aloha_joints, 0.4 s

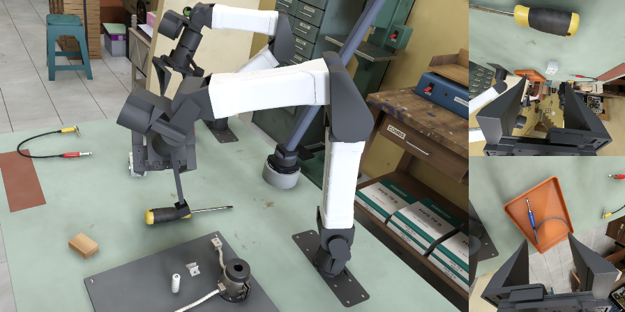R joints -31 -42 135 69 79 54, 213 -314 114, 35 1 -94, 93 12 35, 75. L joints 29 13 96 51 49 -62, 361 38 118, -9 -70 -71, 99 -15 2, 74. Camera 565 638 605, -44 -70 -55, -89 44 16
[0.510, 0.228, 1.671, 0.890, 0.860, -1.085, 0.98, -0.537, -0.730, 2.365, 1.199, 1.384, 0.944, 1.00]

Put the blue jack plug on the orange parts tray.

[0.510, 0.228, 1.671, 0.891, 0.860, -1.085, 0.98, -0.561, -0.766, 2.348, 1.217, 1.356, 0.928, 1.00]
